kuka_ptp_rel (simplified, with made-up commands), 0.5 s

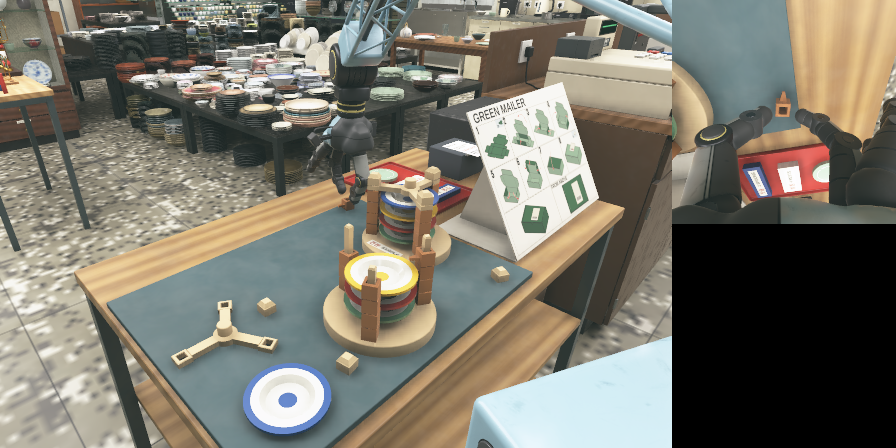R joints -4 67 -8 59 10 52 -17, 950 -1 61, 5 1 -100, 98 20 5, 31, tips 0 -28 175, 30 124 157, 0 26 178, -30 124 157. Torso joints 535. Camera 54 342 480, 83 -29 -47, -33 -94 0

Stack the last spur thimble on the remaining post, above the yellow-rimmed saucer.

PTP_REL {A1 0.12, A2 1.43, A3 0.22, A4 -0.64, A5 -0.07, A6 -0.74, A7 -0.18}
GRIP(18.6)
SET_thumb({thumb_x 0.0, thumb_y 4.1, thumb_z 0.9})
SET_index({index_x 0.0, index_y 0.8, index_z 0.2})
SET_middle({middle_x 0.0, middle_y -4.2, middle_z 0.7})
SET_ring({ring_x 0.0, ring_y 1.2, ring_z -0.7})
